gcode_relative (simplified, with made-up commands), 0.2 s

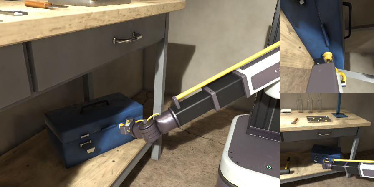R 403 -643 140, -39 -85 -35, -15 -32 94, 40. Camera 1175 -177 682, -82 -40 -40, -45 89 2

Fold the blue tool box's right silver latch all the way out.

G91 G1 X-36.5 Y7.0 Z14.0 A-3.2 B1.4 C0.2 S40.0
